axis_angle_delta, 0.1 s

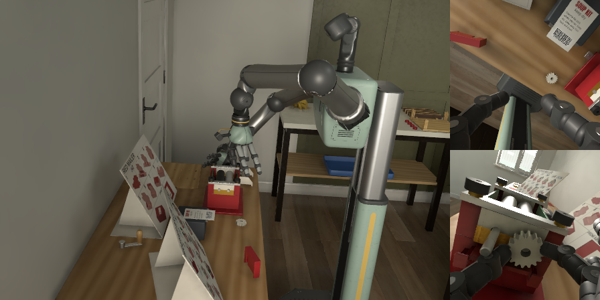R 504 -153 97, 2 100 1, 90 -2 43, 28, tips 0 -23 144, 23 78 145, 0 23 145, -23 77 145. L 440 297 308, -1 0 -100, 50 -87 0, 34, tips 0 27 145, 23 -103 129, 0 -25 147, -23 -103 129. Base. Camera 467 1764 909, 1 -94 -35, -100 -3 6

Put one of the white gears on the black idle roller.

right position: 0.0 0.6 0.0; gripper: 1.3; thumb: 0.0 3.4 -1.8; index: 0.0 0.0 0.0; middle: 0.0 -5.1 -3.5; ring: 0.0 0.0 0.0
left position: 0.0 0.0 0.0; gripper: 3.3; thumb: 0.0 -0.1 0.0; index: 0.0 0.0 0.0; middle: 0.0 0.0 0.0; ring: 0.0 0.0 0.0
base: 0.0 0.0 0.0
